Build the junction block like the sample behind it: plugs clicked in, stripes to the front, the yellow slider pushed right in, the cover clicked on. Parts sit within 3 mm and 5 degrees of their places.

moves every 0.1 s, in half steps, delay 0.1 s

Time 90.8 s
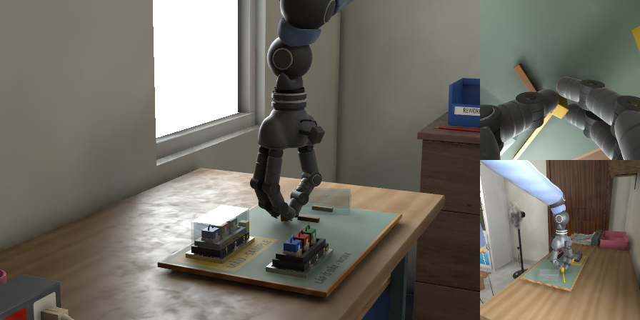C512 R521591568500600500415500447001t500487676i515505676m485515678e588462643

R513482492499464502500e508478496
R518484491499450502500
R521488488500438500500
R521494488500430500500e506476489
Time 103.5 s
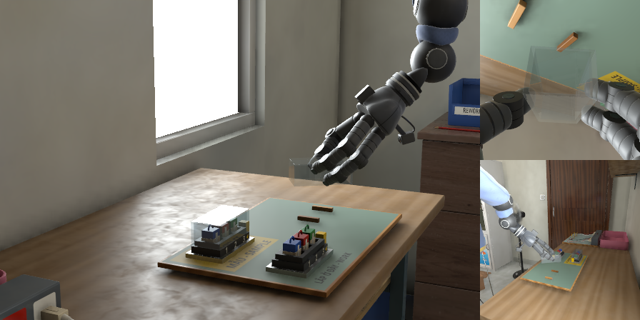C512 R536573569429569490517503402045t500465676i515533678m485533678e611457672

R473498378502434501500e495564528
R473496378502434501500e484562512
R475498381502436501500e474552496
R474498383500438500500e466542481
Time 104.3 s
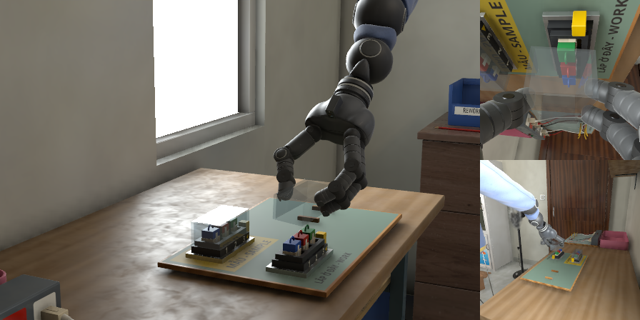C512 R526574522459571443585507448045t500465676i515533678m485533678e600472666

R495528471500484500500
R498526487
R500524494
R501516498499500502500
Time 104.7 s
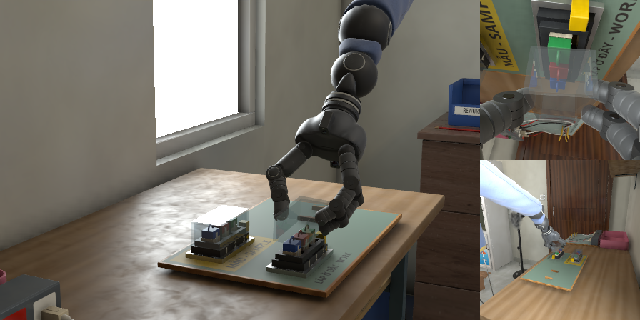C512 R525579517465571439590507457045t500465676i515533678m485533678e595477662

R503508499
R503502499
hold
hold
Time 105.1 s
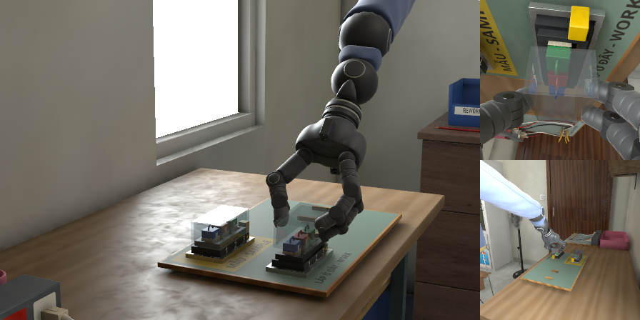C512 R525581517465571439590507457045t500465676i515533678m485533678e594480662

hold
R501502496
R502506494502500501500
R501508496e495502494
R501508498e497504497
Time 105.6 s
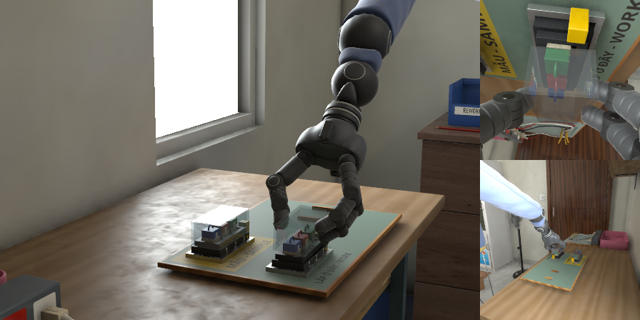C512 R525582516465571439590508457045t500465676i515533678m485533678e594480662

R499506502e501508504
R499504504498500499500e503512509
R498502506495500496500
R498502506492500493500
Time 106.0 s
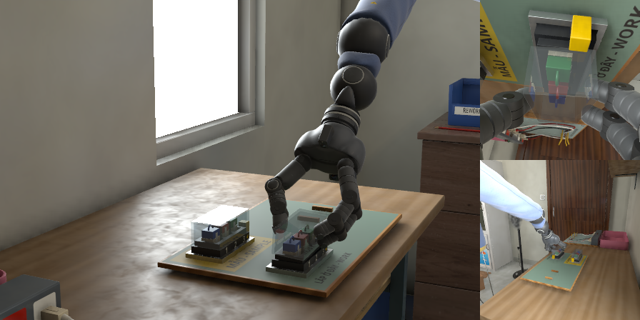C512 R524584517465571439590507457045t500465676i515533678m485533678e594481662

R499504502491500495500
R499504497493500496500
hold
R501498496498500499500
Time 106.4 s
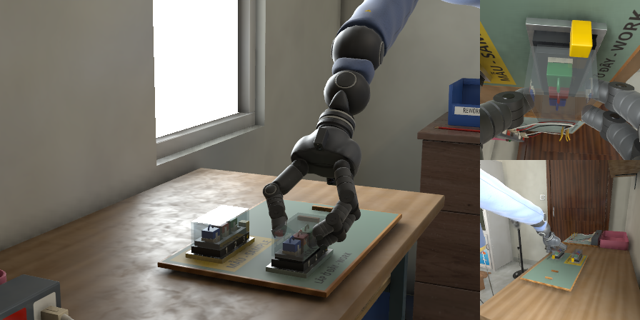C512 R524585518468569435590501456045t500465676i515533678m485533678e595485665

hold
hold
R501498498t500515496i500488497m500488498
R501500498t500524492i500481495m500481495
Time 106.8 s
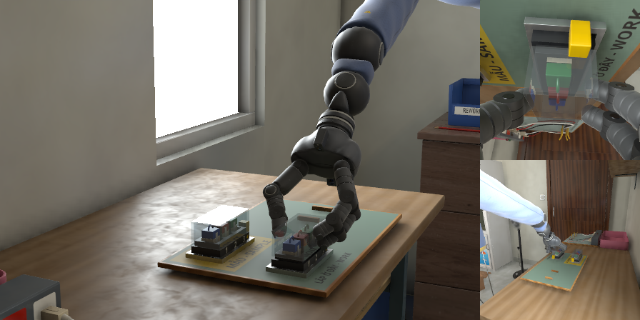C512 R524585517468568434590500456045t500465676i515533678m485533678e595486665

R501504498t500527491i500479494m500479494
R501506498i500478494m500478494
R503508497t500527491
R503512497
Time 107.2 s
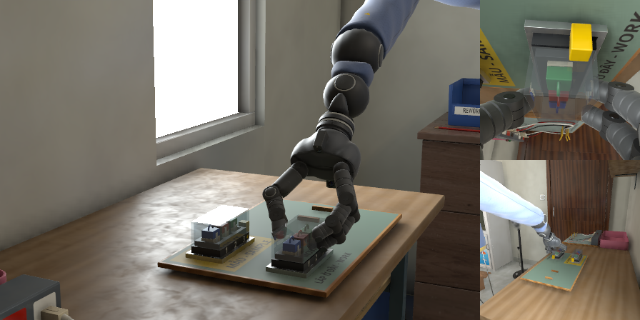C512 R524586517468568434590500456044t500466676i515532678m485532678e595486665

R503518499m500479494
R501522498
hold
hold
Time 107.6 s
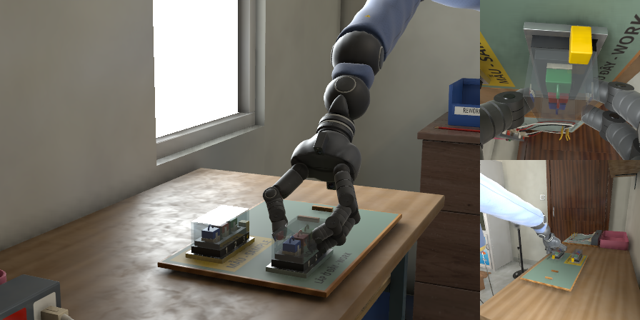C512 R524586517468568434590501456043t500466676i515532677m485532678e595488666

R503506499
R503496499t500520494i500484496m500483496
R503494499t500507498i500494499m500494499
Rt500499500i500501500m500501500
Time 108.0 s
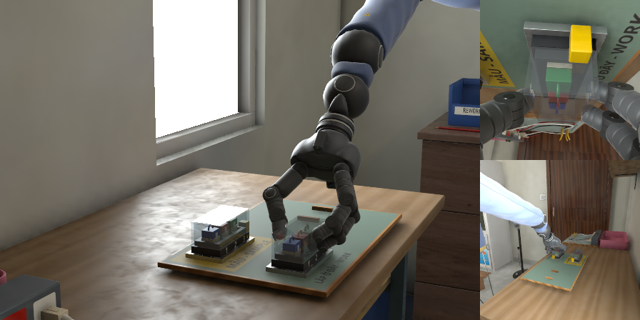C512 R524586518468568434590500457044t500466676i515532678m485532678e595487666

Rt500498500i500502500m500502500
Rt500497500i500503500m500503500
Rt500497500i500504500m500504500
Rt500495500i500505500m500505500
Rt500497500
